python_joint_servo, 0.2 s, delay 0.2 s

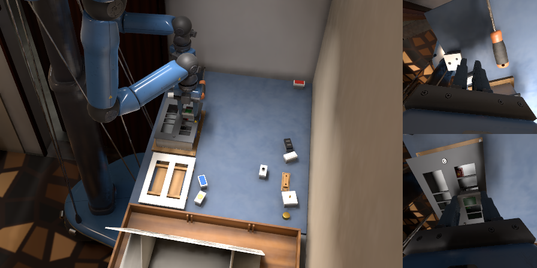R joints -32 -16 114 0 -98 137, 294 -80 928, -1 0 -100, 97 -26 0, 44. L joints -15 -22 115 0 -93 -118, 289 159 907, 0 0 -100, 73 -69 0, 15. Torso joints 833. Base. Camera 237 -1322 2214, 6 66 -75, 100 -8 0
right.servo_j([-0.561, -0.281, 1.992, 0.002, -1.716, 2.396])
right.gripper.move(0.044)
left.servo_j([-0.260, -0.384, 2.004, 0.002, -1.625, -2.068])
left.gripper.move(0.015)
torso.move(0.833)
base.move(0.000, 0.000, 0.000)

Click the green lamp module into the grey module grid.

right.servo_j([-0.562, -0.282, 1.967, 0.001, -1.691, 2.396])
right.gripper.move(0.035)
